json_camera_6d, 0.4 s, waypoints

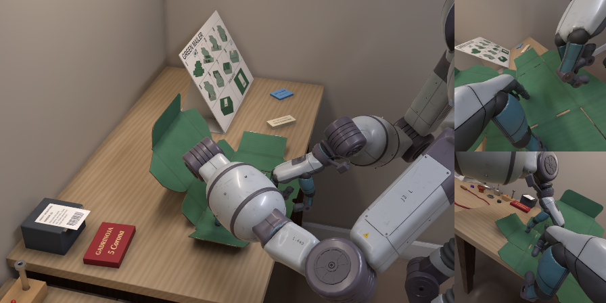R 152 152 1586, -12 89 43, -98 -17 7, 24, tips 24 28 133, 25 89 135, 8 55 93. L -12 141 1634, -1 83 56, -19 55 -81, 77, tips 25 11 152, 26 -120 156, 8 -54 93. Base. Camera 1028, 1 -84 -54
{"right": {"position": [0.152, 0.152, 1.586], "rotation": [-0.133, 0.414, -0.901, -0.984, -0.167, 0.068], "gripper": 0.024, "thumb": [0.024, 0.028, 0.133], "index": [0.025, 0.089, 0.135], "middle": [0.008, 0.055, 0.093]}, "left": {"position": [-0.012, 0.141, 1.634], "rotation": [0.982, 0.115, -0.152, -0.191, 0.548, -0.815], "gripper": 0.077, "thumb": [0.025, 0.011, 0.152], "index": [0.026, -0.120, 0.156], "middle": [0.008, -0.054, 0.093]}, "base": [0.000, 0.000, 0.000]}

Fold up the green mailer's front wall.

{"right": {"position": [0.150, 0.152, 1.588], "rotation": [-0.134, 0.418, -0.899, -0.984, -0.162, 0.072], "gripper": 0.024, "thumb": [0.024, 0.028, 0.133], "index": [0.025, 0.089, 0.135], "middle": [0.009, 0.054, 0.092]}, "left": {"position": [-0.011, 0.163, 1.645], "rotation": [0.981, 0.113, -0.159, -0.195, 0.531, -0.825], "gripper": 0.062, "thumb": [0.024, 0.005, 0.153], "index": [0.023, -0.110, 0.157], "middle": [0.008, -0.054, 0.093]}, "base": [0.000, 0.000, 0.000]}
